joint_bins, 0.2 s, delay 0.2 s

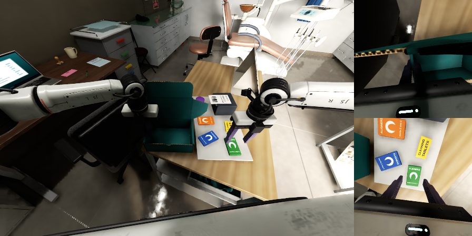R joints 107 66 -121 121 -93 73 -122, 375 -301 874, 0 0 -100, -9 -100 0, 71. L joints 85 25 -97 91 -95 81 -122, 472 91 857, 0 0 -100, -15 -99 0, 9. Torso joints 368. Base. Head -7 50. Camera 147 -9 1333, 64 -8 -76, -12 -99 0

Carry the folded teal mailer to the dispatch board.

118 126 125 125 120 119 130 142 128 128 128 127 128 128 127 76 128 128 128 128 128 128
